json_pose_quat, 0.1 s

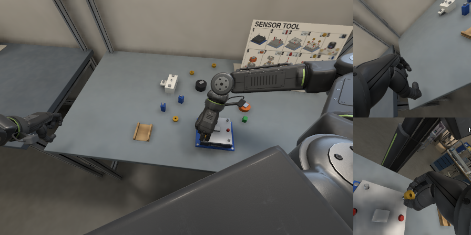R 301 -227 78, 0 0 -100, -65 76 0, 19, tips 13 21 104, 21 52 105, 4 52 105, -8 36 47, -19 35 43. L 491 256 132, 0 0 -100, -92 40 0, 20, tips 14 -17 90, 14 -62 92, 5 -36 62, -8 -34 55, -18 -32 50. Base. Head -23 57. Camera 117 -27 584, 50 -21 -84, -39 -92 0
{"right": {"position": [0.301, -0.227, 0.078], "rotation": [0.000, 0.344, -0.939, 0.001], "gripper": 0.019, "thumb": [0.013, 0.021, 0.104], "index": [0.021, 0.052, 0.105], "middle": [0.004, 0.052, 0.105], "ring": [-0.008, 0.036, 0.047], "little": [-0.019, 0.035, 0.043]}, "left": {"position": [0.491, 0.256, 0.132], "rotation": [0.000, -0.547, 0.837, 0.000], "gripper": 0.020, "thumb": [0.014, -0.017, 0.090], "index": [0.014, -0.062, 0.092], "middle": [0.005, -0.036, 0.062], "ring": [-0.008, -0.034, 0.055], "little": [-0.018, -0.032, 0.050]}, "base": [0.000, 0.000, 0.000], "head": [-0.399, 0.998]}

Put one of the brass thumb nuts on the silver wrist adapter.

{"right": {"position": [0.301, -0.227, 0.074], "gripper": 0.004, "thumb": [0.016, 0.043, 0.097], "index": [0.018, 0.040, 0.101], "middle": [0.004, 0.042, 0.101], "ring": [-0.009, 0.035, 0.048], "little": [-0.018, 0.034, 0.044]}, "left": {"rotation": [0.001, -0.547, 0.837, 0.000], "thumb": [0.014, -0.016, 0.091], "index": [0.015, -0.062, 0.091], "ring": [-0.009, -0.034, 0.055], "little": [-0.017, -0.032, 0.049]}}
